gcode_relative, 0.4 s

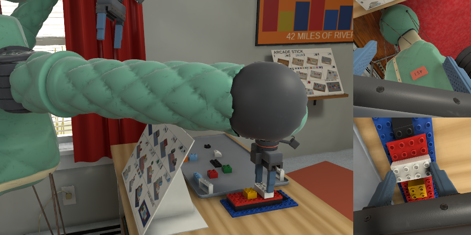R 696 -438 868, 0 0 -100, -34 -94 0, 56. L 364 -90 1310, -21 -15 -97, -72 -65 26, 110. Base. Camera -42 -1020 1336, 55 79 -27, 82 -58 -2

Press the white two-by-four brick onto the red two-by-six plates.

T1 G91 G1 X-1.3 Y-0.3 Z-12.6 A0.0 B0.0 C0.0 S46.5
T2 G91 G1 X-1.2 Y0.4 Z0.4
